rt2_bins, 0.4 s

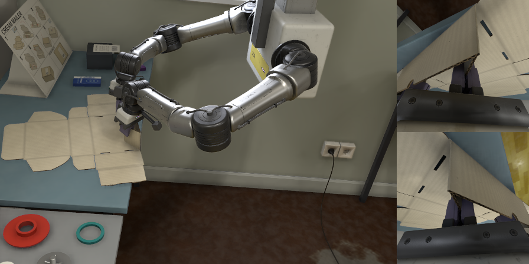R 578 -5 57, 15 21 -97, -83 56 -1, 2. L 568 127 58, 19 -19 -96, 72 70 1, 2. Base. Camera 642 1431 965, -20 -80 -57, -98 18 10

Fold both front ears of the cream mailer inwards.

0 107 140 128 128 128 172 246 111 126 127 129 127 70 246 128 128 128
